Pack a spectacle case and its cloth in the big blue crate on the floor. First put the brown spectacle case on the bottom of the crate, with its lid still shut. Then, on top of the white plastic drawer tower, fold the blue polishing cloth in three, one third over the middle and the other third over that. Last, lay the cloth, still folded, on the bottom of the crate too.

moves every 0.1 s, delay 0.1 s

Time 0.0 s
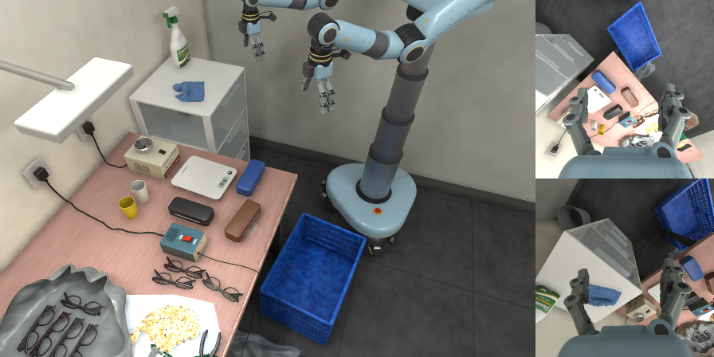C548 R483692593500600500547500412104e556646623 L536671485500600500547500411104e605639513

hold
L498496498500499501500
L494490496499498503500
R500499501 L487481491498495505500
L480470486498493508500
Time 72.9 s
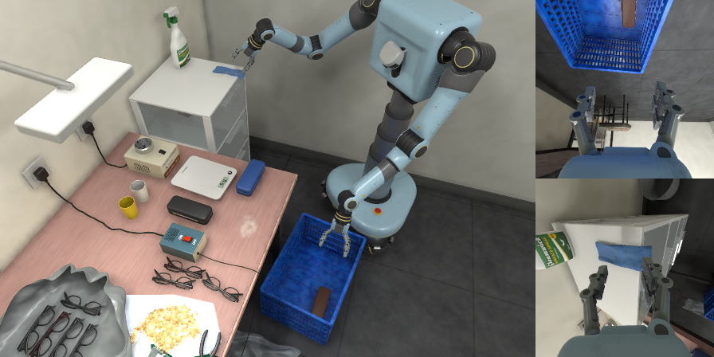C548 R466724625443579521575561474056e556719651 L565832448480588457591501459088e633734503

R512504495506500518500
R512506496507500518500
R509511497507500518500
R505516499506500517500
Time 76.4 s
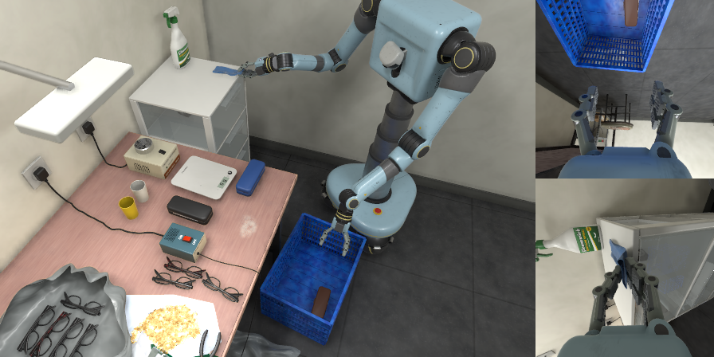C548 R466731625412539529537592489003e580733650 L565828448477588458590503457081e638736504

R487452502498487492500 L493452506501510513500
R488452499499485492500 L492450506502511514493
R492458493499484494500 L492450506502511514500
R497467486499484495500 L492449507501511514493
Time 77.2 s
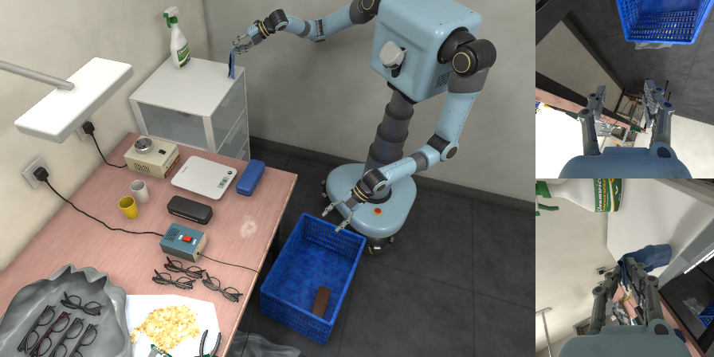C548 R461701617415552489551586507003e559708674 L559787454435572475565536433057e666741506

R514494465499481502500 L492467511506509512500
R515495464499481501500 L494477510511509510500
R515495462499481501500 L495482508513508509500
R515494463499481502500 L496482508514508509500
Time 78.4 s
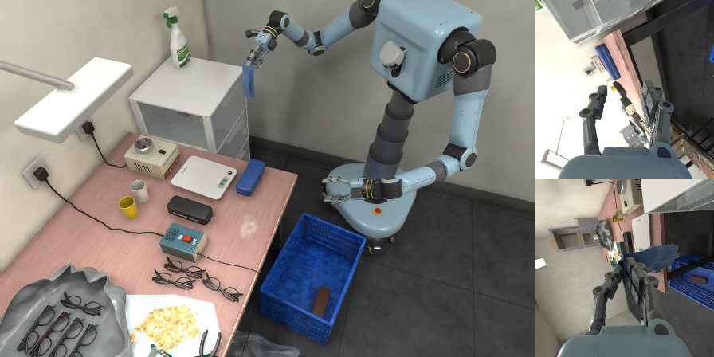C548 R481694571450545426526589537003e555717656 L552758468412535530517585450057e673735488

R521494467496482501500 L497483511513508509500
R522495466495482500500 L497483511513508509500
R523495466493483499500 L496482511514508509500
R524494467492483499500 L496483511514508509500
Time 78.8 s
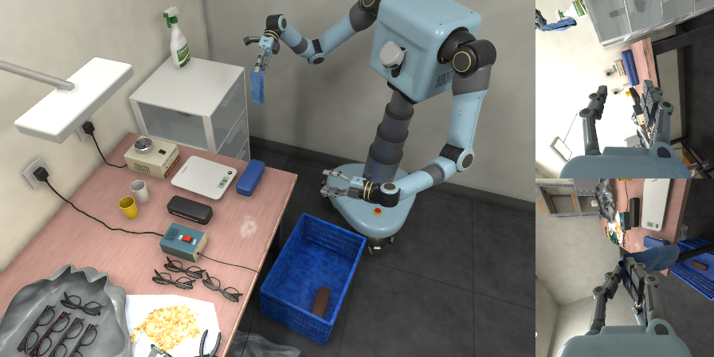C548 R490691556471540413515591538003e554721642 L550750473413516546500595467057e669735486

R526494469493483499500 L497483511513508509500
R527495469493483499500 L497483511513508508500
R527495469492483499500 L497482511513508508500
R527495469492483499500 L497483510513508509500
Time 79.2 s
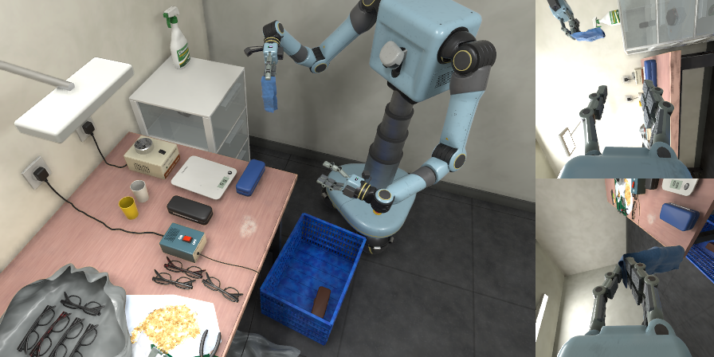C548 R501689542494531405507595530003e555723629 L549743477418494557485598488057e662735487

R527495469493483499500 L497483510513508509500
R527494470493483499500 L497483510513508509500
R527494470493483499500 L497483511513508509500
R527495470492483499500 L497483510513507508500
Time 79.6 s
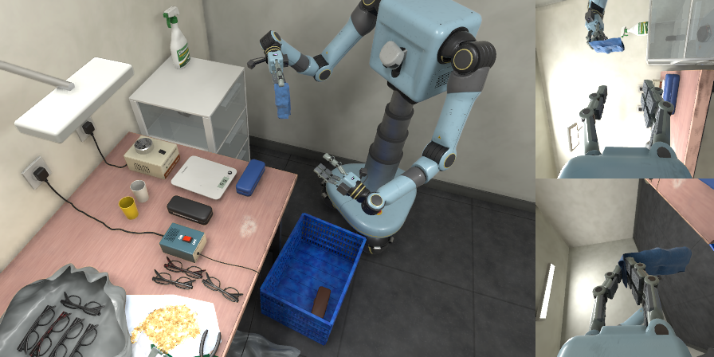C548 R512687528520519404502598520003e557724614 L547736482427471563471595510057e653735489

R527495470492484499500 L498483510514508508500
R527495471493484499500 L498483510514508509500
R527494471493483499500 L497483509513508509500
R525495472493484499500 L497484509512507508500
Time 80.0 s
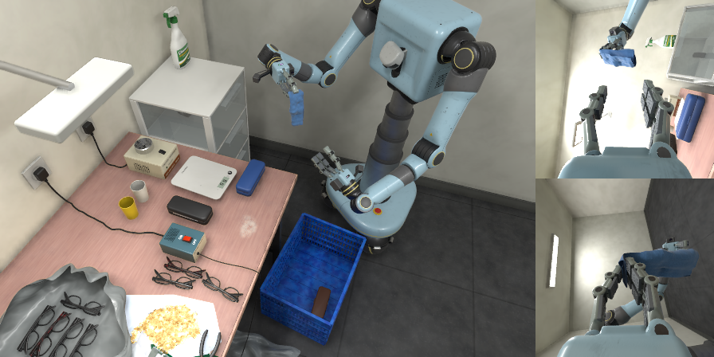C548 R524685515543508410500600509003e560721598 L546728486440450562462586533057e644735492

R521496478495487500500 L498486508511506507500
R515497485496491500500 L499489506508505506500
R507498493498496500500 L500493504504503503500
R502499498
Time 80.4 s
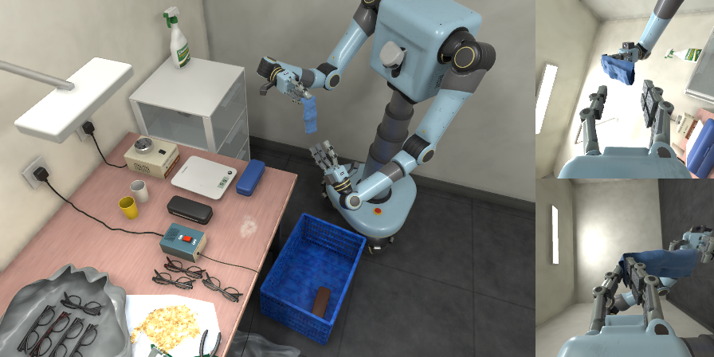C548 R533683505561500420500600500003e561716587 L545723489452434558457575550057e636733495

hold
L500500500500500500500
hold
hold
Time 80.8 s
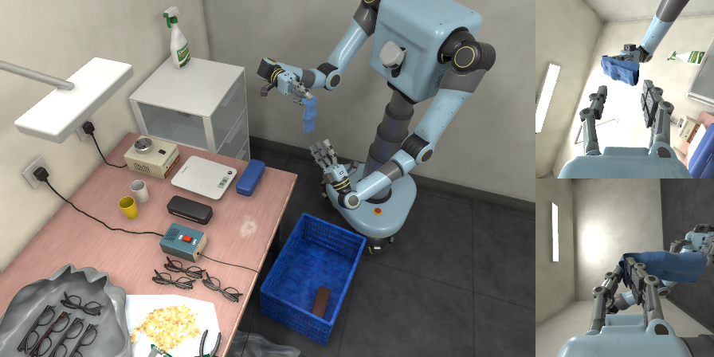C548 R534683504561500421500600500003e561716587 L545722490452433557457574551057e636733496

hold
hold
L501500501
hold
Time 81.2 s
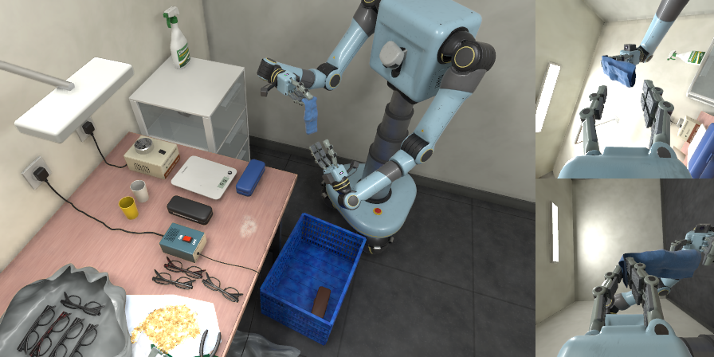C548 R533683504561500421500600500003e561716587 L545722490452433557457574551057e636733496

hold
hold
hold
hold
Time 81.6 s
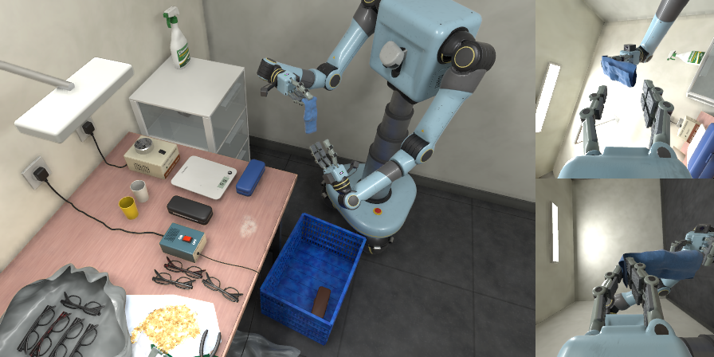C548 R533683504561500421500600500003e561716587 L545722490452433557457574551057e636733496

L497499506500501500503
L494498511500503500509
L490496518500505500500
L487493522500505500496
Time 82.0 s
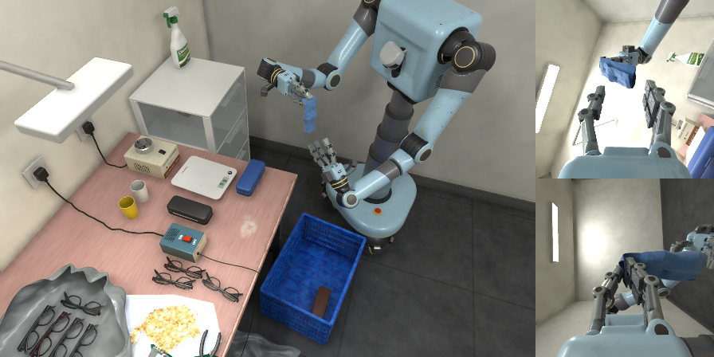C548 R533683504561500421500600500003e561716587 L544722492454433558458574552066e635733497

L488489519500504500500
L491485513500502500496
L495485509
L497488506
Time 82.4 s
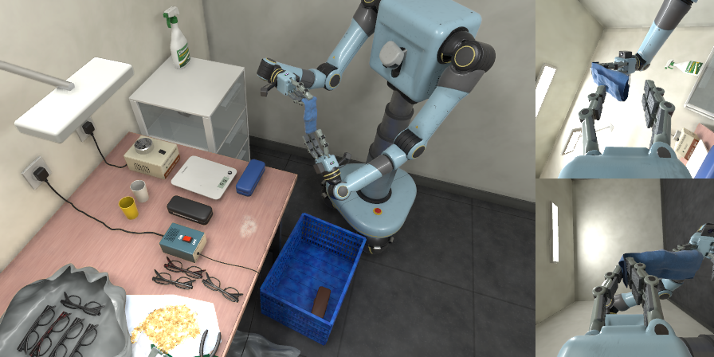C548 R533683504561500421500600500003e561716587 L538717500457433560461574555060e630732501

L499493503
hold
hold
L500500500500499500460
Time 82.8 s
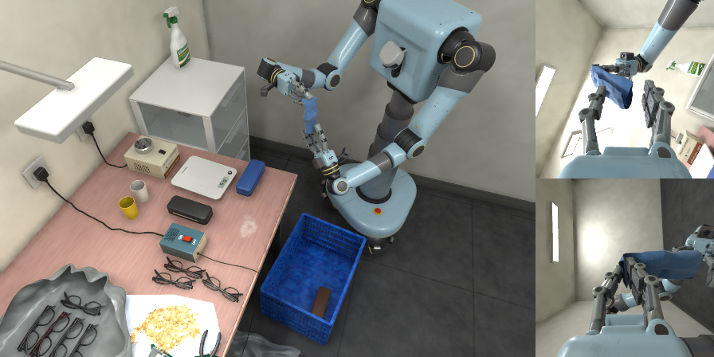C548 R533683504561500421500600500003e561716587 L538714501457433560461574555060e631733502

L500500500500499500460
L500499500500500500460
hold
hold
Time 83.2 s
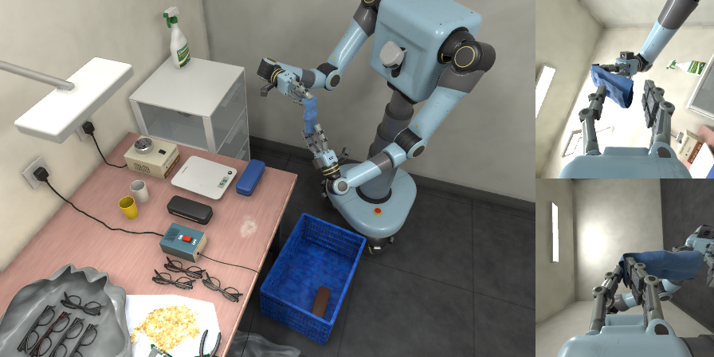C548 R533683504561500421500600500003e561716587 L538714501457433560461574555060e631733503

hold
L501500500500500500460
L501500500500500500462
hold
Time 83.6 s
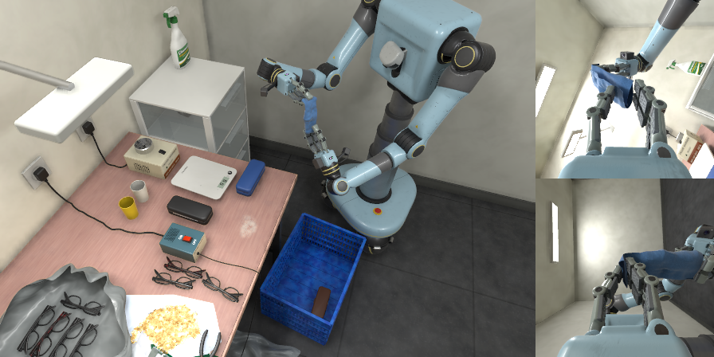C548 R533683504561500421500600500003e561716587 L538714501457433560461574555024e631733502

hold
hold
hold
hold
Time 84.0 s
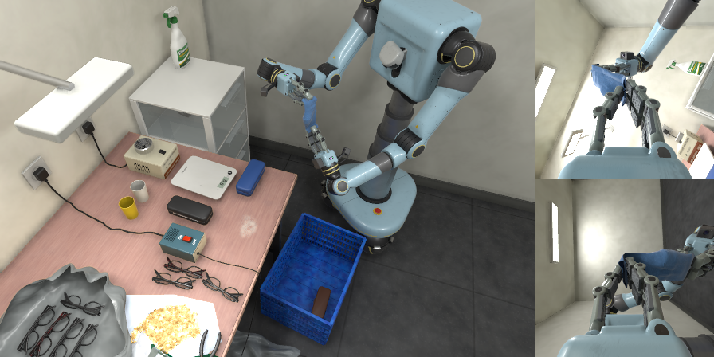C548 R533683504561500421500600500003e561716587 L538714501457433560461574555003e631733502

hold
R499502503 L502499497496500498500
R496505506 L504498494492500495500
R493511510 L507497490489500493500
R491516514 L508497488488500492500
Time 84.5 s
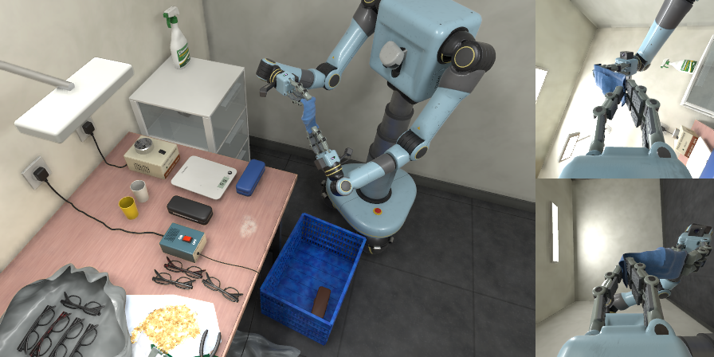C548 R532685506561500421500600500003e561716588 L539714499453440565465580549003e633734501

R490523516 L508498488487500491500
R491528515 L507499488487500491500
R495533510 L507499490487500491500
R498534505 L507499491487500491500
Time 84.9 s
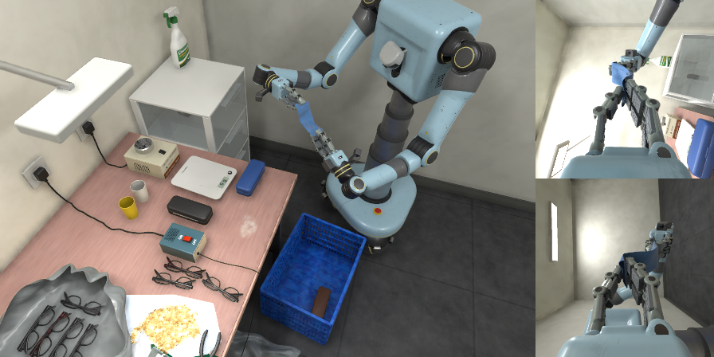C548 R528696512561500421500600500003e560719594 L542713494447461575477592532003e640734493

R500532502 L507500492487499490500
R501527501 L507500492487500491500
R501518500 L506500494489500492500
R501511500 L504499495491500494500
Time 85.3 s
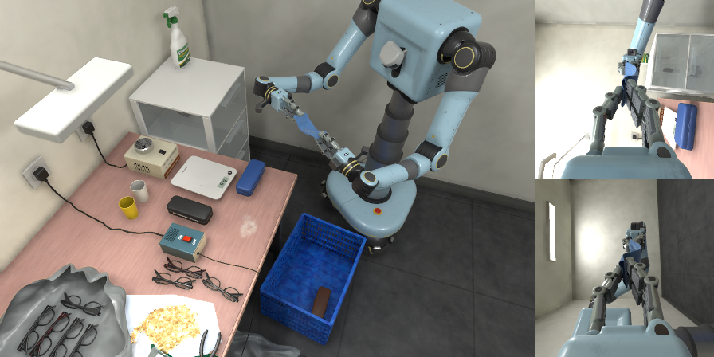C548 R528709513561499421500600500003e562721597 L545713490443484580490599513003e645732485

R501505500 L503500497495500497500
hold
L500500501
L500499501
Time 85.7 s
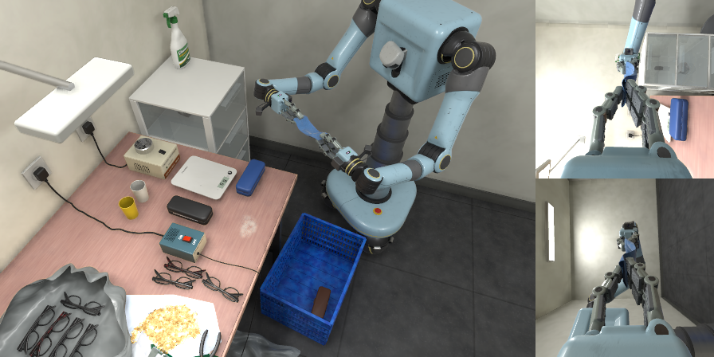C548 R528711513561500421500600500003e562722597 L546713489442491581494600507003e647731482

hold
hold
R500500501500500500513
R499500502500500500520
R498500504
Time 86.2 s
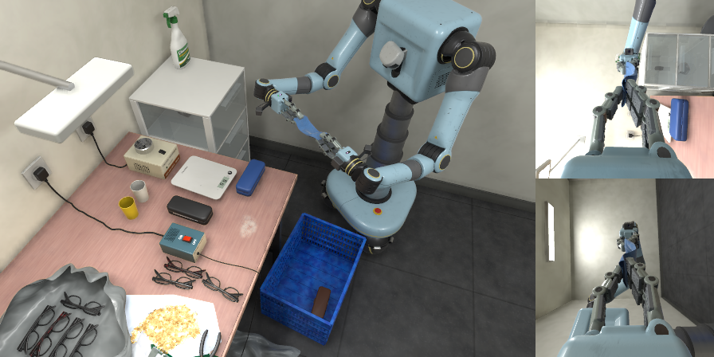C548 R528711513561500421500600500005e562722597 L546713489442491581494600507003e647731483

R495499507500500500515
R490499514
R486499519
R487500517
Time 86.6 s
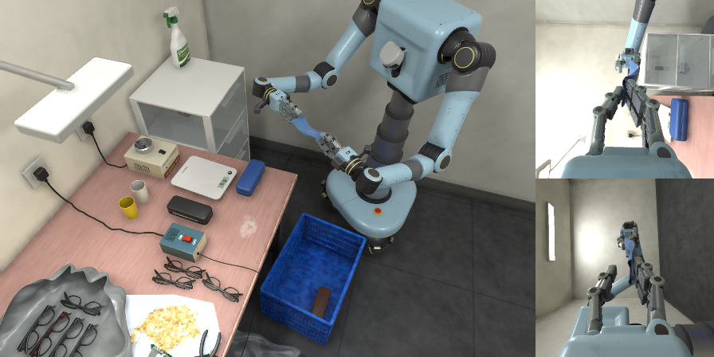C548 R526711516561500421500600500028e560722599 L546713489442491581494600507003e647731483

R491499512
R496499506
R499499502500499500503
hold
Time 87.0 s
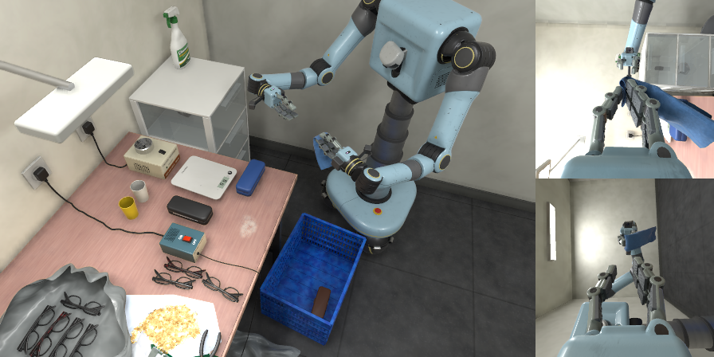C548 R521711522561500421500600500028e557721603 L546713489442491581494600507003e647731483

hold
R501500500
hold
hold
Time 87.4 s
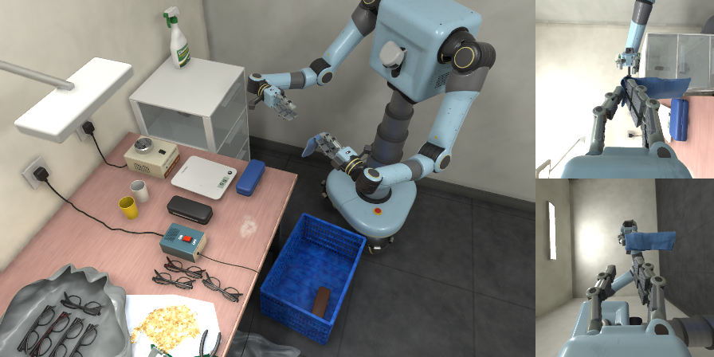C548 R521711522562500421500600500031e557720603 L546713489442491581494600507003e647731483

hold
hold
hold
hold
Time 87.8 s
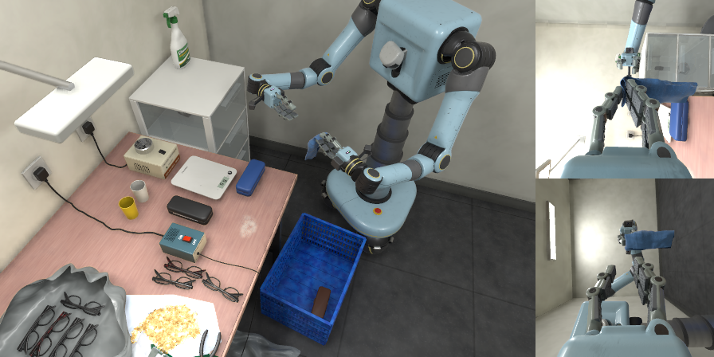C548 R521711522562500421500600500031e557720603 L546713489442491581494600507003e647731483

hold
hold
R500500501500501500500 L501505496497497496500
R499500501501502499500 L501512492495493493500
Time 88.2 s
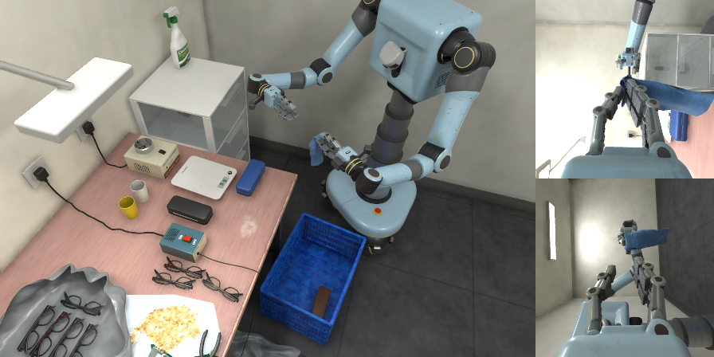C548 R521711522562500421500600500031e557720603 L546713489442491581494600507003e647731483

R499499503503502497500 L502518488494490490500
R498499504504502495500 L503521486493489488500
R497499505504503494500 L503521485492488488500
R497500505504504494500 L503522485492488488500
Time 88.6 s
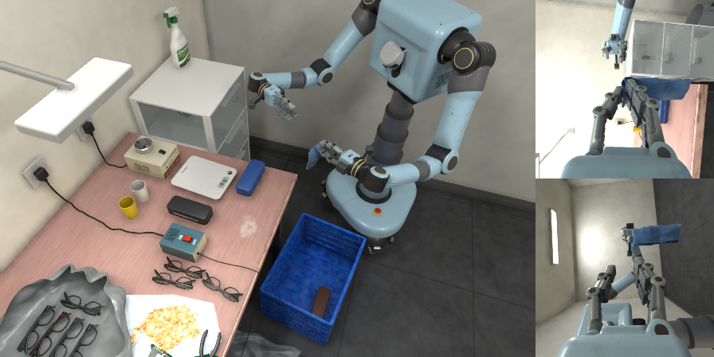C548 R521711523559500420505600504031e557721604 L546720485432507573508600498003e654732481

R498500506505504494500 L503522485492488488500
R498500505505503494500 L503522485492487487500
R497499505504503494500 L503522485492487487500
R497500505504504494500 L502522485492488488500
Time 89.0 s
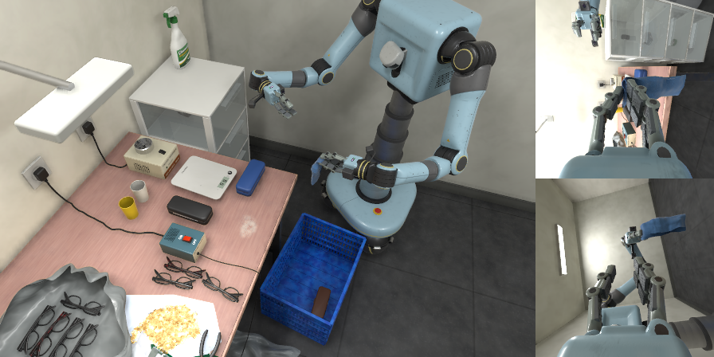C548 R519711525555501416514598510031e559723607 L547730478423528557528596490003e661732480

R497500506505504494500 L502522485491488488500
R497500505505503494500 L502522486491488487500
R497500505505503495500 L502523486492488487500
R497500505504504494500 L501523486492488487500
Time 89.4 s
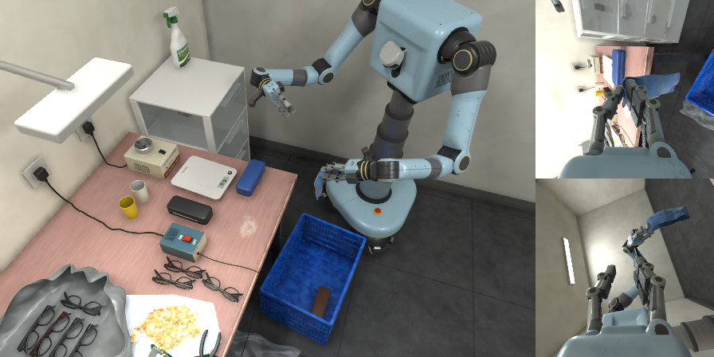C548 R518711527551502414524596516031e560725611 L548740471421549538547587485003e663733481

R497499506504504494500 L501523486492487488500
R497500506505503494500 L501524486493487488500
R497500505505503494500 L500526486497486489500
R497500504505503494500 L498528486501484490500
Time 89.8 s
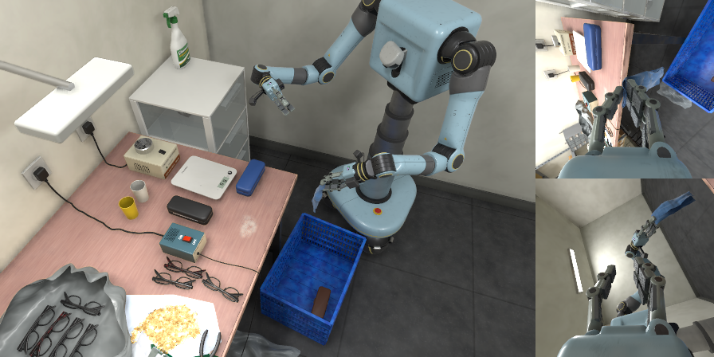C548 R516711530546504411533592521031e560726614 L549750465427566517564575486003e660735487

R497500505504504494500 L497529487503483491500
R497500506504504494500 L497529487503483492500
R497500506505503494500 L496529488503483492500
R498499505505503495500 L496530488503483491500
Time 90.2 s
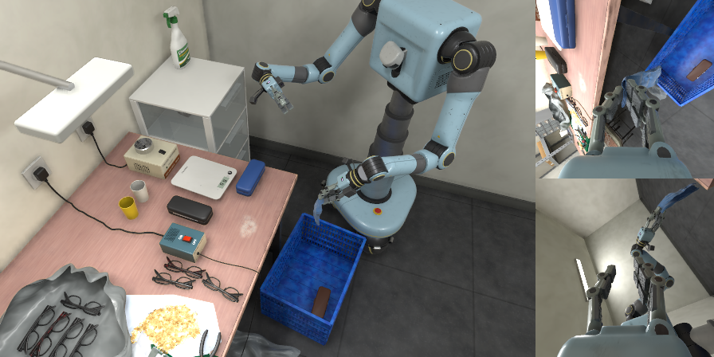C548 R515711532541506409543587525031e561727617 L548763459434575503575566506003e655737493

R497500505505503495500 L495531489503483491500
R497500505504504494500 L494530489503482492500
R497500505504504494500 L494530489503482492500
R497500505505503494500 L495531489503483491500
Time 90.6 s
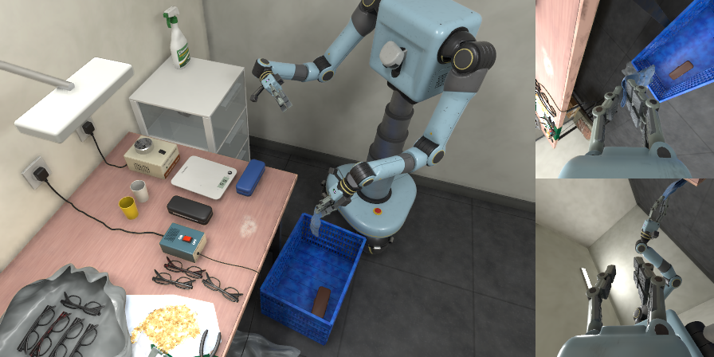C548 R514711534538510408551581529031e561727620 L546776454445583491578555529003e646737497

R497500505505503494500 L495531489503483491500
R497500506504504494500 L495530489503483491500
R498500506504504494500 L495530490503483492500
R498500505505503494500 L494530490503483492500
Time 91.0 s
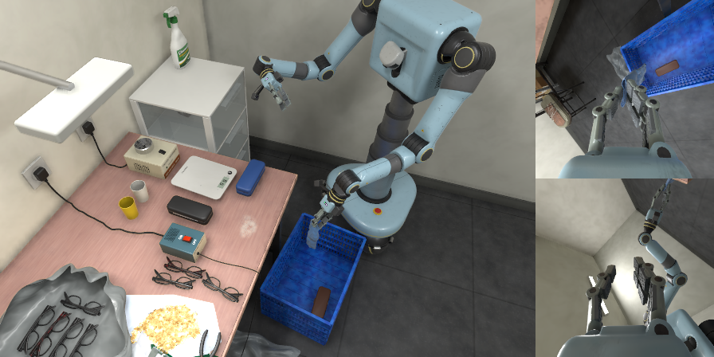C548 R512711536533513407560573532031e562728623 L543790449460590483575543551003e635734498

R497500505505503494500 L494531490503483491500
R497499505504503495500 L494530490503483492500
R498500504503502497500 L496524492502486493500
R499500502502501498500 L497517494502490495500
